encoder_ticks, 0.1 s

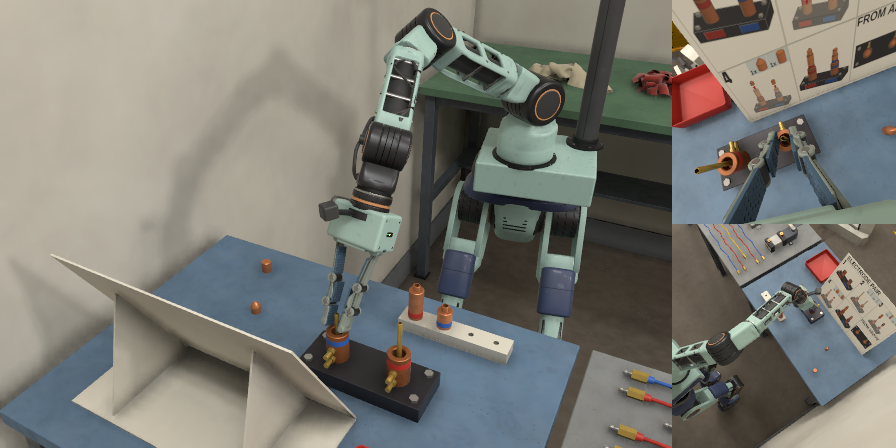R joints 45 57 55 70 -61 49 -147, 741 -220 113, 46 -14 -88, -30 -95 0, 20. Torso joints 323. Camera 1476 60 772, -80 -30 -53, -34 94 -3
2566,2694,2675,2849,1356,2606,373,20,323

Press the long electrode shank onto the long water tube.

2569,2685,2674,2861,1354,2603,379,20,323
